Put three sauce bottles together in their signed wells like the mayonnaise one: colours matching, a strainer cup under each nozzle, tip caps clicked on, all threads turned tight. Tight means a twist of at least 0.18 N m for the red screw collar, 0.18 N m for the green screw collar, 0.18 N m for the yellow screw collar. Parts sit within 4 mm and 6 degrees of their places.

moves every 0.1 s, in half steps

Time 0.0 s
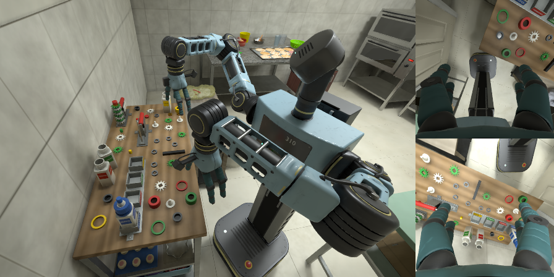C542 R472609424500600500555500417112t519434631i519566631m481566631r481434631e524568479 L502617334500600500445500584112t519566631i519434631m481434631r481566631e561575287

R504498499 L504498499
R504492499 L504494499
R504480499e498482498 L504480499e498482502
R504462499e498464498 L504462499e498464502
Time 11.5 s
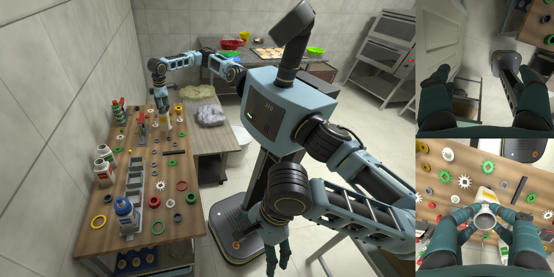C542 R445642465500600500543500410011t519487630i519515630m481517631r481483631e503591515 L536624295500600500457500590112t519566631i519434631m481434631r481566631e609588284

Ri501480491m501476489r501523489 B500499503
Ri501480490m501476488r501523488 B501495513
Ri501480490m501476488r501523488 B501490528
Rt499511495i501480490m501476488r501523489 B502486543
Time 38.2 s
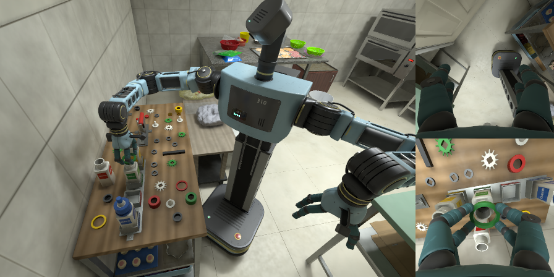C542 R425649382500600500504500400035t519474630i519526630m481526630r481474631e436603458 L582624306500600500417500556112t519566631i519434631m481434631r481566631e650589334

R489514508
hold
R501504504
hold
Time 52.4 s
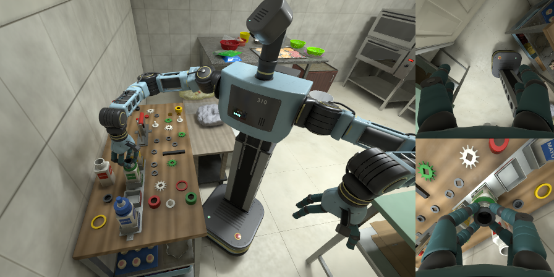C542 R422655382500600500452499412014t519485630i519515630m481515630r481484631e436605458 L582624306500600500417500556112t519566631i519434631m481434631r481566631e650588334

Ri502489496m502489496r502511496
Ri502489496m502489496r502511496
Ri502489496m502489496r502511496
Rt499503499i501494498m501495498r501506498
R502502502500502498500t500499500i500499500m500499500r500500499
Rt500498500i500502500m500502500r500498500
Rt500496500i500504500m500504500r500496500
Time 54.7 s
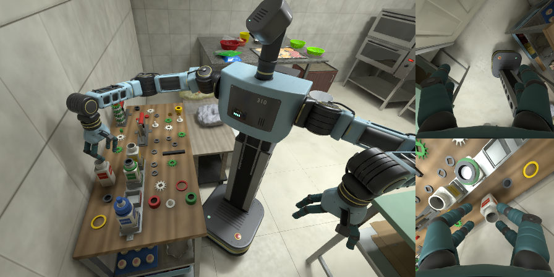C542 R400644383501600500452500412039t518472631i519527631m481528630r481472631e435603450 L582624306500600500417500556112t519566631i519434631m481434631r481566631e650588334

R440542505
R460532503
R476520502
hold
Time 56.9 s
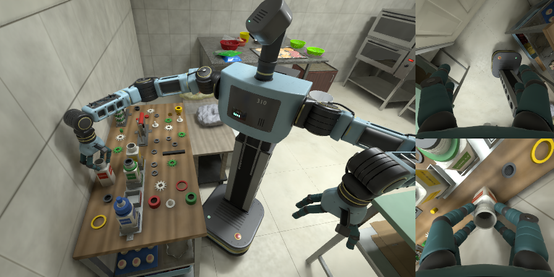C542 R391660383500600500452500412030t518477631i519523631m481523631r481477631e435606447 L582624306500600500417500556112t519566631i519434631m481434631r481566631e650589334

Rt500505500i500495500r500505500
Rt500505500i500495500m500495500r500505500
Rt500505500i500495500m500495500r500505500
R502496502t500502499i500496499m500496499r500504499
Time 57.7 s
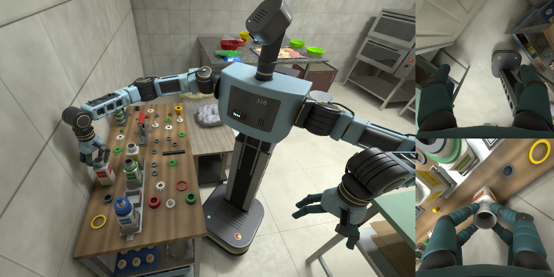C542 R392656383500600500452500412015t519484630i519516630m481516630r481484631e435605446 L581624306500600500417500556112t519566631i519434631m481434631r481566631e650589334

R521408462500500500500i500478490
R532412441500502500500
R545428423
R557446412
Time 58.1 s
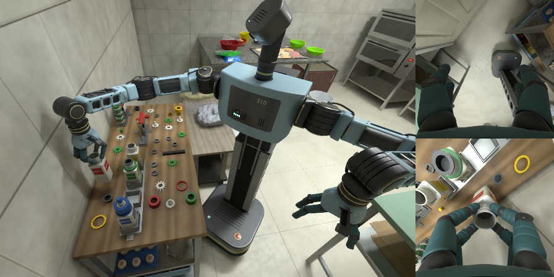C542 R396642375500600500452500412015t519485630i519516630m481516630r481484631e435602439 L582624306500600500417500556112t519566631i519434631m481434631r481566631e650589334

R574470415500502500500
R590490427
R606510446
R615526463e505524495
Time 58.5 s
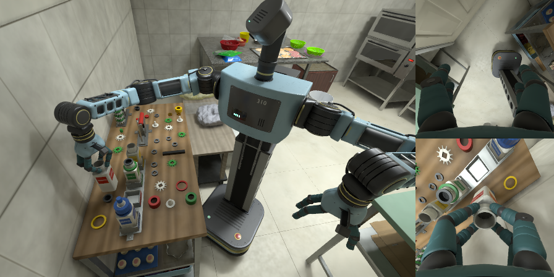C542 R408639362499600500451500413015t519485630i519516630m481516630r481484631e437602431 L582624306500600500417500556112t519566631i519434631m481434631r481566631e650589334

R610534478e503524506
R596534489500502498500
R570528495
R547520500
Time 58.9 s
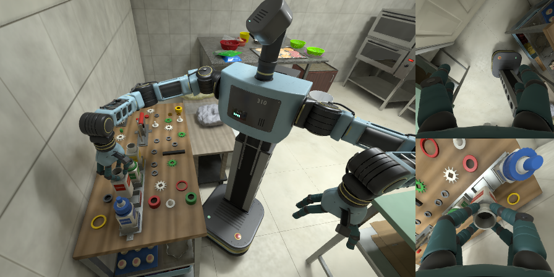C542 R424645359499600500450500413015t519485630i519516630m481516630r481484631e437606433 L582624306500600500417500556112t519566631i519434631m481434631r481566631e650589334

R527510501
R513504502
hold
hold
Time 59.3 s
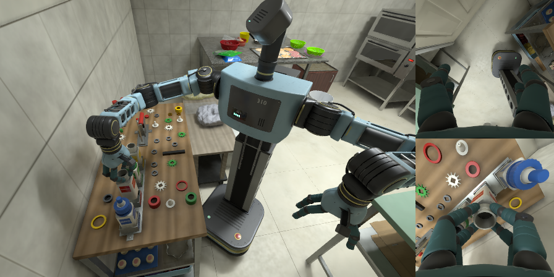C542 R427646358500600500450500413015t519485630i519516630m481516630r481484631e437607433 L582624306500600500417500556112t519566631i519434631m481434631r481566631e650589334

hold
R503502504500496500500
R503504504498492500500
R503508504
R503514504498494500500
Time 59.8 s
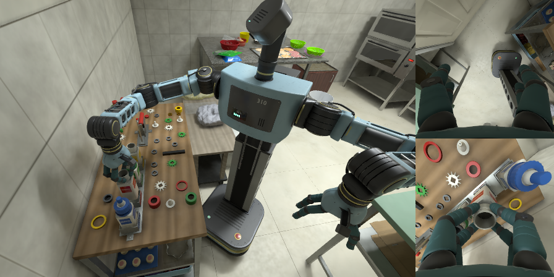C542 R428647358500600500452500412015t519485630i519516630m481516630r481484631e437607433 L582624306500600500417500556112t519566631i519434631m481434631r481566631e650589334

R503522504
R500530502
R500536502
R500538502
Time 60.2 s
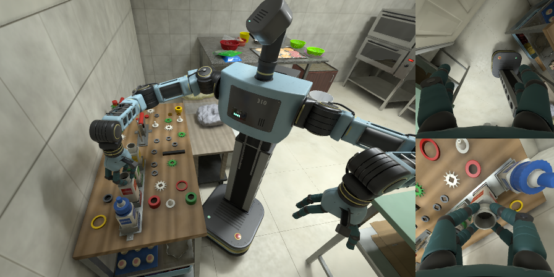C542 R428651359500600499454499411015t519485630i519516630m481516630r481484631e437609434 L582624306500600500417500556112t519566631i519434631m481434631r481566631e650589334

R502538502i501478490m501478490r501522489
R503538504
R503532504i501478490m501478490r501522489
R501526504t499512495i501478490m501478490r501522489
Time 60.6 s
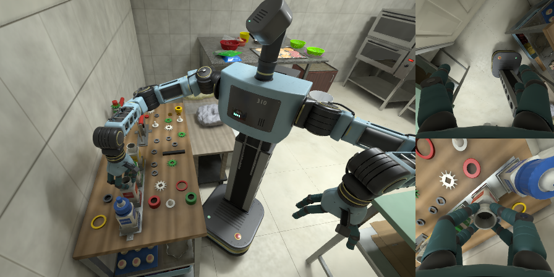C542 R428657358500600499454499411015t519485630i519516630m481516630r481485630e438611435 L582624306500600500417500556112t519566631i519434631m481434631r481566631e650589334

R500516502i501478489m501478490r501522489
Ri501478489m501478490r501522489
Ri501478489m501478490r501522489
Ri501478490m501478490r501522490
Ri501478490m501478490r501522490
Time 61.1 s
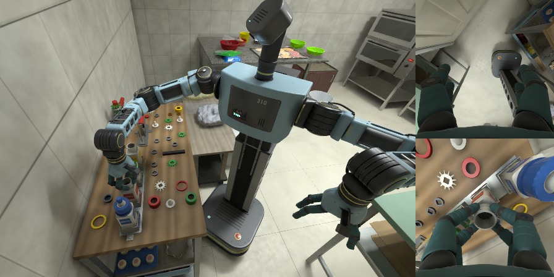C542 R428659358500600499454499411015t519485630i519516630m481516630r481485630e438612435 L582624306500600500417500556112t519566631i519434631m481434631r481566631e650588334

Ri501478490m501478490r501522490
Ri502478489m502478490r502522489
Ri502478489m502478490r502522489
Rt499506498i501489496m501489496r501511496
R501502504500502500500t500501500i500500501m500501500r500500501
Rt500498500i500502500m500502500r500498500
Rt500496500i500504500m500504500r500496500
Rt500489500i500510499m500510500r500489499
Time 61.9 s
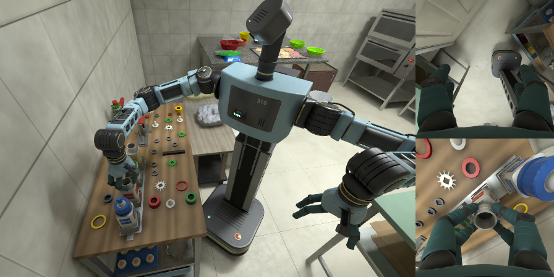C542 R428659359500600499453499412022t519481630i519520631m481520631r481481631e438612435 L582624306500600500417500556112t519566631i519434631m481434631r481566631e650589334

Rt500481500i500517499m500517500r500481499
R500494502502502500500t500487501i500515500m500514500r500484500
R502482502i500508500m500508500r500491500
R502460502502504500500m500502500r500498500
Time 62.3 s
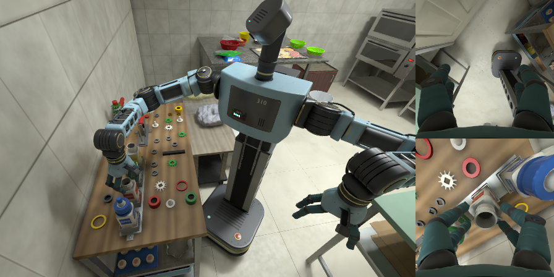C542 R428659359500600500453500412051t519466631i519534631m481534631r481466631e438612434 L582624306500600500417500556112t519566631i519434631m481434631r481566631e650589334

R505432503500508500500
R512414508500512500500r500501501
R523408512500514500500
R536422518500514500500e493472505
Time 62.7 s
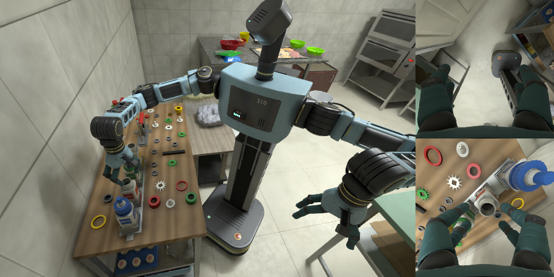C542 R430646359500600500447500415051t519466631i519534631m481534631r481466631e437608434 L582624306500600500417500556112t519566631i519434631m481434631r481566631e650589334

R549444524500514500500e491470516
R567476531500514500500e492482524
R582508538502514498500e494496534
R595538542502514498500
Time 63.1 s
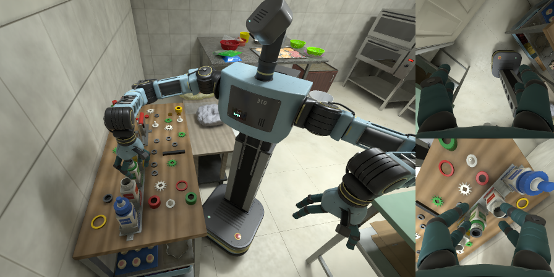C542 R440642364499600500441499419051t519466631i519534631m481534631r481467631e436605438 L582624306500600500417500556112t519566631i519434631m481434631r481566631e650588334

R602562545502514498500
R604578546500514498500
R602588545500514498500
R600592545500514498500
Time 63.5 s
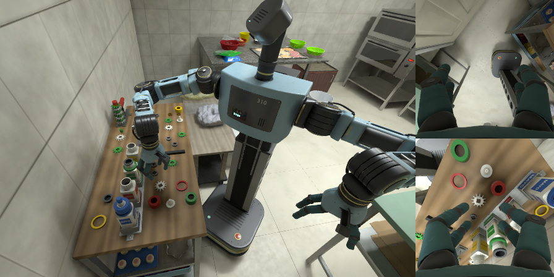C542 R456654370499600500435499424051t519466631i519534631m481534631r481467631e436609443 L582624306500600500417500556112t519566631i519434631m481434631r481566631e650588334

R597594543500514498500
R593592542500514498500
R588590539500514498500
R575584535500514498500
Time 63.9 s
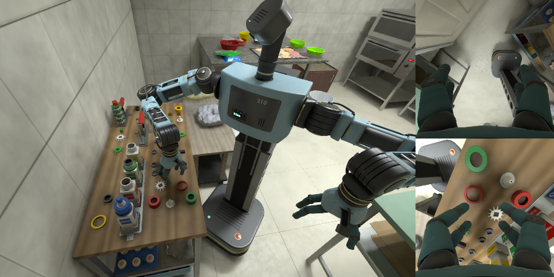C542 R471669377499600500429499430051t519466631i519534631m481534631r481467631e438615446 L582624306500600500417500556112t519566631i519434631m481434631r481566631e650588334

R558574528500514498500
R538560520500512498500
R522544510500510498500
R509528506500508500500
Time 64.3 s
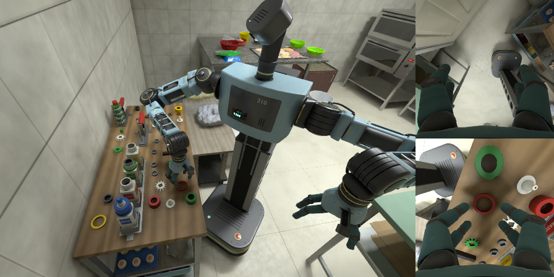C542 R477678379500600500424500435051t519466631i519534631m481534631r481467631e440620446 L582624306500600500417500556112t519566631i519434631m481434631r481566631e650588334

hold
R502506502500502500500
hold
R500500502
hold
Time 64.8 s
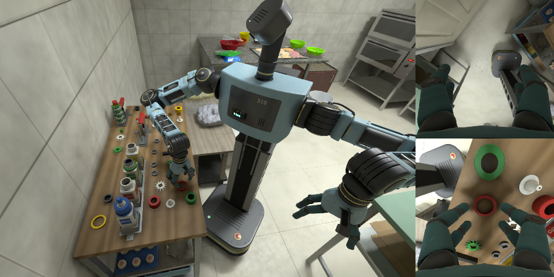C542 R477680379500600500423500436051t519466631i519534631m481534631r481467631e440621446 L582624306500600500417500556112t519566631i519434631m481434631r481566631e650588334

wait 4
R498500502
hold
hold
hold
R500506502
R502514502
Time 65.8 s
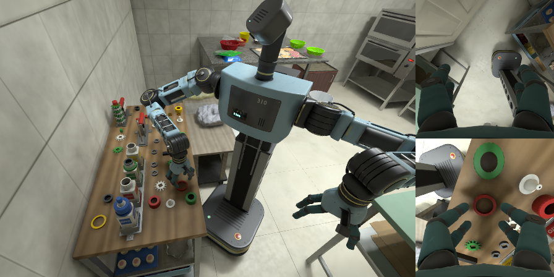C542 R477680379500600500423500436051t519466631i519534631m481534631r481467631e440621447 L582624306500600500417500556112t519566631i519434631m481434631r481566631e650588334

R502526502
R500536502
R500542502
R500544502
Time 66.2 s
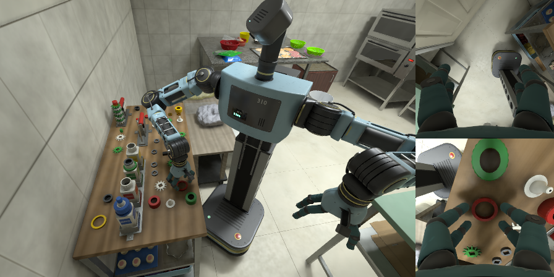C542 R477686379500600500423500436051t519466631i519534631m481534631r481467631e441623447 L582624306500600500417500556112t519566631i519434631m481434631r481566631e650588334

R500538502e504506497
R500530502
R500518502
hold
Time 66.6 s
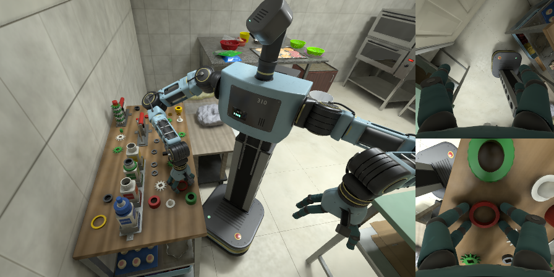C542 R477690379500600500423500436051t519467631i519534631m481534631r481467631e442624446 L582624306500600500417500556112t519566631i519434631m481434631r481566631e650588334

R500504502
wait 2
Rt500506500i500494501m500494501r500506500
R500504502498498500500t500503499i500496500m500496500r500504499
Rt500509498i500486498m500486498r500515497
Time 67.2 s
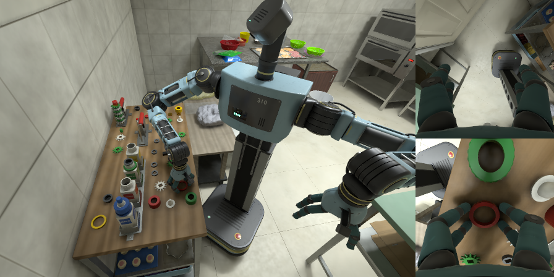C542 R477690379500600500424500436045t519470631i519532631m481532631r481469631e442624446 L582624306500600500417500556112t519566631i519434631m481434631r481566631e650588334

Rt500515497i500477494m500476494r500524494
Rt500516496i500475492m500474492r500526492
R501500504i500478493m500477493r500523493
R501494504
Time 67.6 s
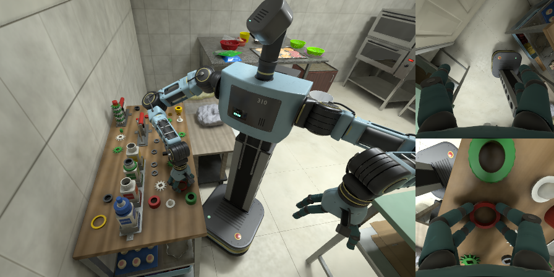C542 R477691379500600500424500435035t519474630i519526630m481527630r481474630e442624446 L582624306500600500417500556112t519566631i519434631m481434631r481566631e650588334

R501482504500502500500
R500460502
R500440502
R498432502
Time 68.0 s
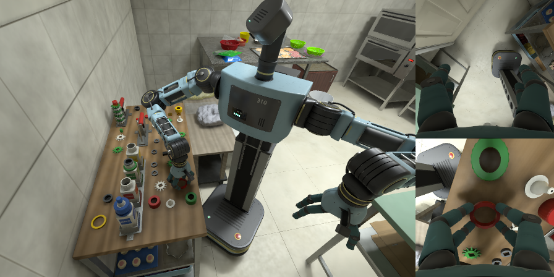C542 R477686379500600500423500436035t519474630i519526630m481527630r481474630e441623447 L582624306500600500417500556112t519566631i519434631m481434631r481566631e650588334

R500436502
R500450502
R500466502
R500480502
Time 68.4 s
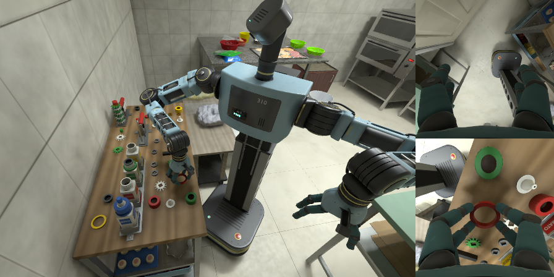C542 R477677379500600500423500436035t519474630i519526630m481527630r481474630e440620446 L582624306500600500417500556112t519566631i519434631m481434631r481566631e650588334

hold
hold
hold
hold
B501501505
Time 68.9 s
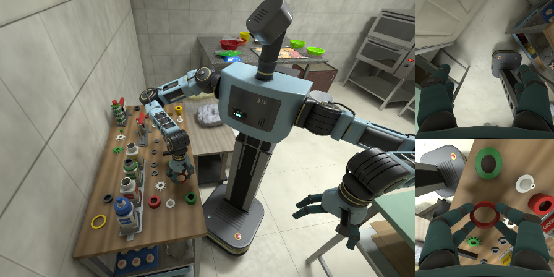C542 R477676379500600500423500436035t519474630i519526630m481527630r481474630e440620446 L582624306500600500417500556112t519566631i519434631m481434631r481566631e650588334

B504503518
B508505536
B511508551
B513510560
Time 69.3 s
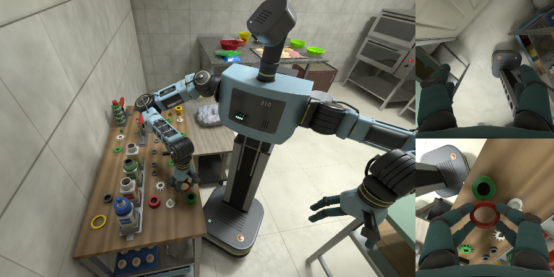C542 R483676366500600500431500427035t519474630i519526630m481527630r481474630e439620431 L595624305501600500411501546112t519566631i519434631m481434631r481566631e659588339

B513510560
B511508553
B508506539
B504503521
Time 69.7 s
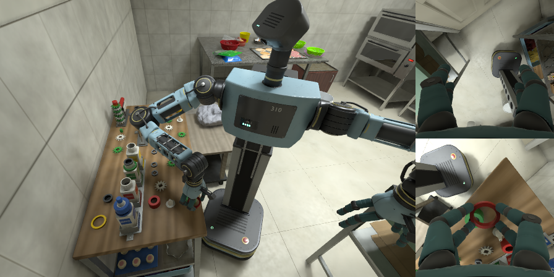C542 R493676350500600500441500419035t519474630i519526630m481527630r481474630e440620407 L613624305500600500406500534112t519566631i519434631m481434631r481566631e672588350

hold
hold
hold
hold
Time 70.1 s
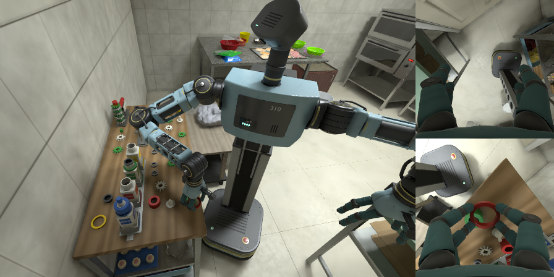C542 R493676350500600500442500418035t519474630i519526630m481527630r481474630e441620405 L613624306500600500406500533112t519566631i519434631m481434631r481566631e673588350

hold
hold
hold
hold
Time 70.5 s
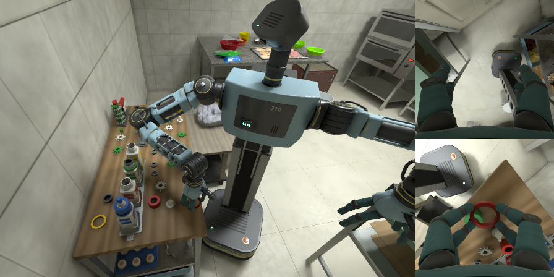C542 R494676350500600500442500418035t519474630i519526630m481527630r481474630e441620405 L614624306500600500406500533112t519566631i519434631m481434631r481566631e673588350

hold
hold
R491492504500502500500
R476482504500506500500
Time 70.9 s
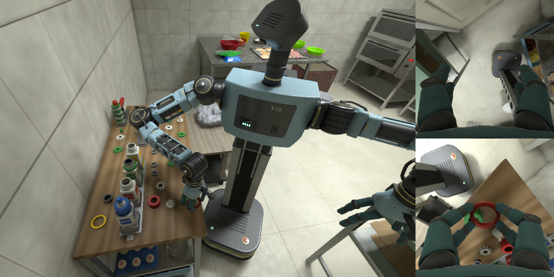C542 R493676350500600500442500419035t519474630i519526630m481527630r481474630e440620405 L613624306500600500406500533112t519566631i519434631m481434631r481566631e673588350

R453464509500510500500
R431448511500514500500
R409432514500516500500
R395422515500518500500
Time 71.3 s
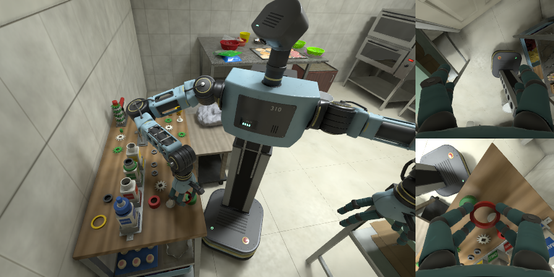C542 R482667351500600500436500423035t519474630i519526630m481527630r481474630e437614412 L613624306500600500406500533112t519566631i519434631m481434631r481566631e673588350

R385418517500518500500
R379420518500518500500
R375428519500518500500
R371436519500518500500
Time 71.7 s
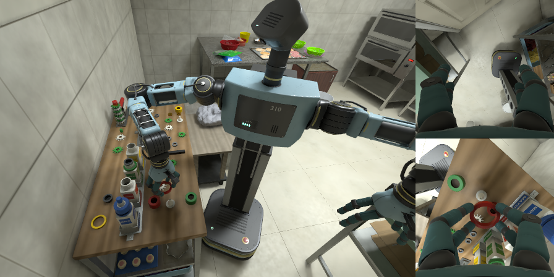C542 R463655354501600500429500430035t519474630i519526630m481527630r481474630e433603424 L613624306500600500406500533112t519566631i519434631m481434631r481566631e673588350

R367448518500518502500
R365458518500518502500
R367468518500518502500
R375480519500518502500
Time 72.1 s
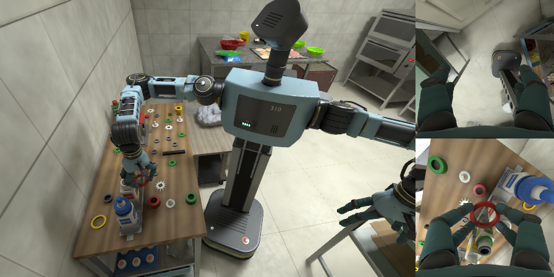C542 R444649356501600500423500436035t519474630i519526630m481527630r481474630e433596432 L613624306500600500406500533112t519566631i519434631m481434631r481566631e673588350

R393494517500518502500
R415508515500516502500
R445516510500514502500
R470520505500512502500
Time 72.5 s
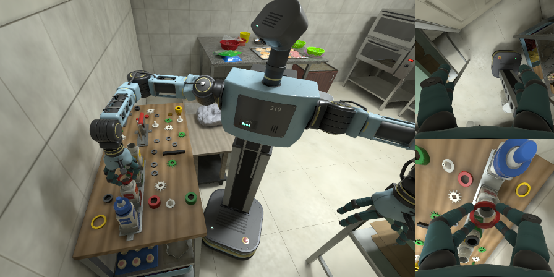C542 R428649358500600500417500445035t519474630i519526630m481527630r481474630e434594435 L613624306500600500406500533112t519566631i519434631m481434631r481566631e673588350

hold
R498508502t499513496i501479493m501477493r501522492
R500504502i501479493m501477493r501522492
Ri501479493m501477493r501522492
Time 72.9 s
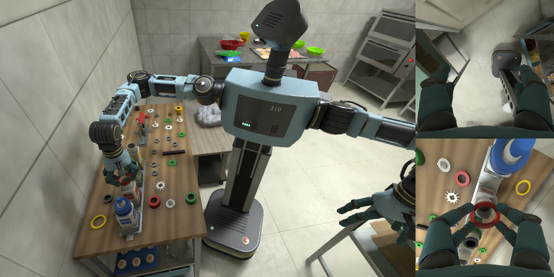C542 R427651358500600500415500447035t519474630i519526630m481527630r481474630e434594435 L613624306500600500406500533112t519566631i519434631m481434631r481566631e673588350

Ri501479494m501477493r501522493
Ri501479494m501477493r501522493
Ri501479493m501477493r501522493
Ri501478493m501477493r501522493
Ri501478493m501477493r501522493
Ri501478493m501477493r501522493
Ri501478493m501477493r501522493
Ri501478493m501477493r501522493
R502498502i501478493m501477493r501522493
Rt499513497i501478493m501477493r501522493
Ri501478493m501477493r501522493
Ri501478493m501477493r501522493
Ri501479493m501477493r501522493
Ri501479493m501477493r501522492
Ri501479493m501477493r501522492
R502500502i501479493m501477493r501522493
Ri501479493m501477493r501522493
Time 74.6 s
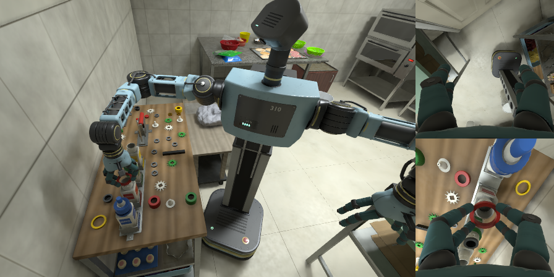C542 R427651358500600500415500447036t519474630i519526630m481527630r481474630e434594435 L613624306500600500406500533112t519566631i519434631m481434631r481566631e673588350

R504504501i501479493m501477493r501522493
R504508501i501479493m501477493r501522493
R502514502i501479493m501477493r501522493
R502518502i501479493m501477493r501522493
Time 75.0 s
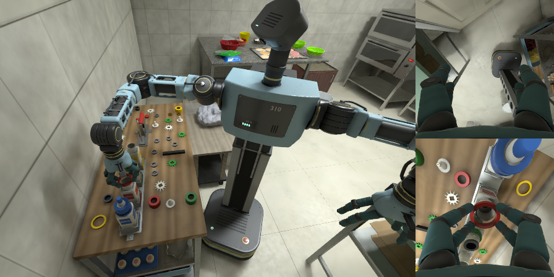C542 R428653358500600500415500447036t519474630i519526630m481527630r481474630e434595435 L613624306500600500406500533112t519566631i519434631m481434631r481566631e673588350

R501524504
R501526504
R501528504
R502528502
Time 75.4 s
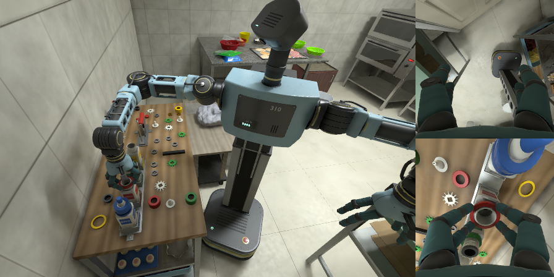C542 R428657359500600500415500447036t519474630i519526630m481527630r481474630e434595435 L613624306500600500406500533112t519566631i519434631m481434631r481566631e673588350

R502526502
R502520502
R500514502
R500508502
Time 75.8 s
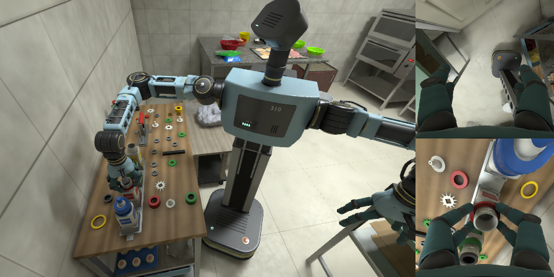C542 R428661358500600500415500447036t519474630i519526630m481527630r481474630e434596434 L613624306500600500406500533112t519566631i519434631m481434631r481566631e673588350

hold
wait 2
Rt500507498i501489497m501488497r501512497
R500500502500502498500t500499500i500499500m500499500r500499500
Rt500498500i500502500m500502500r500498500
